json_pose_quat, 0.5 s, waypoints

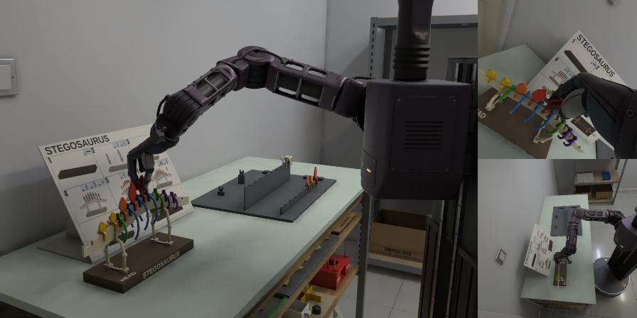R 604 -75 189, 4 0 -100, 92 -39 3, 1, tips 12 32 105, 21 45 105, 5 46 106, -9 36 47, -18 35 42. Base. Camera 342 908 474, 4 -97 -22, -100 -4 0
{"arm": {"position": [0.604, -0.075, 0.189], "rotation": [0.011, 0.835, 0.550, 0.014], "gripper": 0.001, "thumb": [0.012, 0.032, 0.105], "index": [0.021, 0.045, 0.105], "middle": [0.005, 0.046, 0.106], "ring": [-0.009, 0.036, 0.047], "little": [-0.018, 0.035, 0.042]}, "base": [0.000, 0.000, 0.000]}

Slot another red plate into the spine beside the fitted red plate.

{"arm": {"rotation": [0.011, 0.835, 0.549, 0.013], "gripper": 0.017, "thumb": [0.012, 0.025, 0.105], "index": [0.020, 0.054, 0.106], "middle": [0.005, 0.054, 0.106], "ring": [-0.009, 0.034, 0.052], "little": [-0.018, 0.034, 0.047]}}
